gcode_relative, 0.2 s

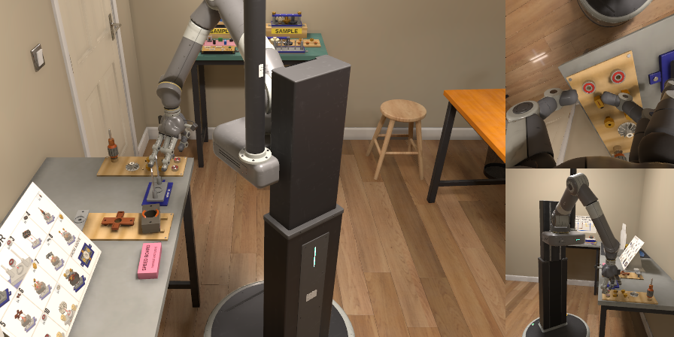R 531 114 865, 0 0 -100, -47 88 0, 38, tips 0 -32 158, 30 125 157, 0 30 160, -30 125 157. Base. Camera -1010 834 1863, 69 -49 -54, -58 -82 -1

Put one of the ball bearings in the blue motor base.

G91 G1 X0.0 Y0.1 Z-7.2 A0.0 B0.0 C0.0 S33.5
M100 (thumb) 0.0 1.9 -0.1
M100 (middle) 0.0 -3.2 -0.9
